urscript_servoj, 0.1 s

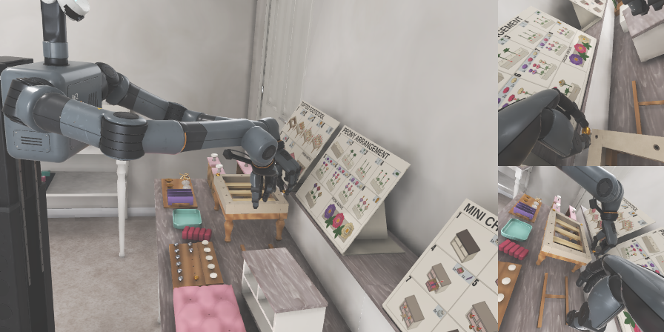R joints 76 43 -72 78 105 -54 -34, 649 -20 253, 0 0 -100, 23 97 0, 42, tips 17 17 124, 26 76 124, 6 76 125, -13 40 66. L joints 47 41 -38 73 58 -57 -8, 731 230 198, 5 8 -100, -83 56 1, 1, tips 17 -34 123, 25 -60 125, 6 -45 63, -14 -43 56. Torso joints 744. Base. Camera 677 -1238 759, -5 95 -32, 99 8 8
servoj([1.3225, 0.7420, -1.2484, 1.3676, 1.8394, -0.9388, -0.5874]) # right
rq_move(144) # right
set_thumb([0.017, 0.017, 0.124]) # right
set_index([0.026, 0.076, 0.124]) # right
set_middle([0.006, 0.076, 0.125]) # right
set_ring([-0.013, 0.040, 0.066]) # right
servoj([0.8289, 0.7184, -0.6695, 1.2690, 1.0149, -0.9983, -0.1347]) # left
rq_move(252) # left
set_thumb([0.017, -0.034, 0.123]) # left
set_index([0.025, -0.060, 0.125]) # left
set_middle([0.006, -0.045, 0.063]) # left
set_ring([-0.014, -0.043, 0.056]) # left
set_torso([0.744])
set_base([0.000, 0.000, 0.0000])

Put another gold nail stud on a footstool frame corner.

rq_move(143) # right
set_middle([0.006, 0.075, 0.125]) # right
set_ring([-0.013, 0.041, 0.066]) # right
servoj([0.8288, 0.7156, -0.6718, 1.2606, 1.0115, -0.9899, -0.1387]) # left
rq_move(255) # left
set_thumb([0.019, -0.044, 0.120]) # left
set_index([0.024, -0.049, 0.121]) # left
set_ring([-0.013, -0.043, 0.056]) # left
set_base([0.000, 0.000, -0.0001])
